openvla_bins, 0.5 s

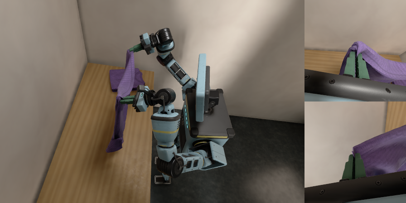R -118 -298 1027, -93 31 21, 35 50 80, 3. L -133 -4 814, -91 8 40, 20 -77 61, 4. Base. Camera 1436, 16 -58 -80

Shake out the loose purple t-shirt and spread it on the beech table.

128 128 128 128 128 128 0 128 128 128 128 128 128 0 128 128 128
